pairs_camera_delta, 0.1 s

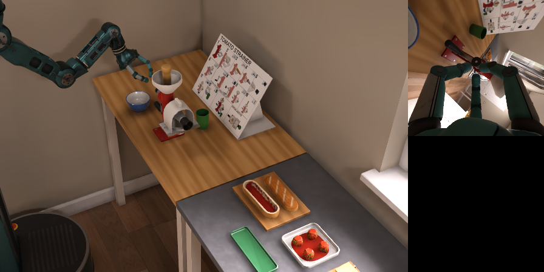R -239 -245 2310, 73 68 5, 38 -35 -86, 17, tips 0 -19 151, 14 8 150, -14 8 150. Base. Camera 2335, 0 -78 -63

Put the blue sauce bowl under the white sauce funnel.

position x=-33 y=+27 z=+27 rotation rx=-9.5 ry=-10.9 rz=-9.6 grip=+11 thumb thumb_x=+0 thumb_y=-3 thumb_z=+1 index index_x=+6 index_y=+3 index_z=+2 middle middle_x=-6 middle_y=+3 middle_z=+2 | base forward=+0 left=+0 turn_left=+0.0
